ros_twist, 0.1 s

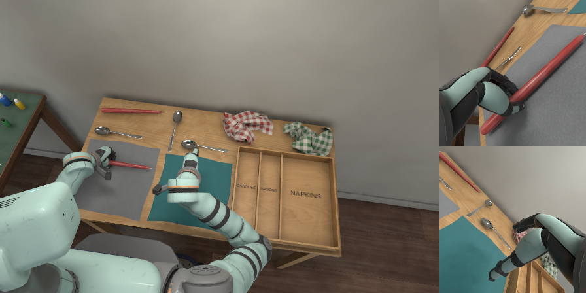R 399 -138 163, 18 0 -98, 98 0 18, 81, tips 13 -10 103, 18 89 104, 3 90 105. L 442 180 15, 0 0 -100, -100 2 0, 14, tips 14 -26 104, 18 -52 105, 4 -53 104. Base. Camera 56 -245 985, 47 3 -88, 13 -99 3

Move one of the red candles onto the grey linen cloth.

right_twist: {linear: {x: 0.000, y: 0.000, z: 0.000}, angular: {x: 0.00, y: 0.00, z: 0.00}}
right_gripper: {position: 0.081}
right_thumb: {thumb_x: 0.000, thumb_y: 0.000, thumb_z: 0.000}
right_index: {index_x: 0.000, index_y: 0.000, index_z: 0.000}
right_middle: {middle_x: 0.000, middle_y: 0.000, middle_z: 0.000}
left_twist: {linear: {x: 0.000, y: 0.000, z: 0.000}, angular: {x: 0.00, y: 0.00, z: 0.00}}
left_gripper: {position: 0.000}
left_thumb: {thumb_x: -0.010, thumb_y: 0.060, thumb_z: 0.010}
left_index: {index_x: 0.000, index_y: -0.030, index_z: 0.010}
left_middle: {middle_x: 0.000, middle_y: -0.010, middle_z: 0.000}
cmd_vel: {linear: {x: 0.000, y: 0.000}, angular: {z: 0.00}}
